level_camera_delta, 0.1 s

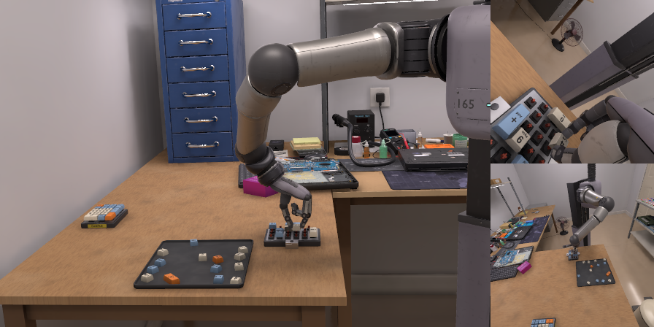R 98 414 1247, 0 100 0, 99 0 -15, 6, tips 13 25 104, 13 50 106, 5 37 59, -8 35 52. Base. Camera 464, -1 21 98, 100 5 0

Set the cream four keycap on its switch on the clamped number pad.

R499509500500500500494t500503499i501496499m500500501r500500500 B500500500
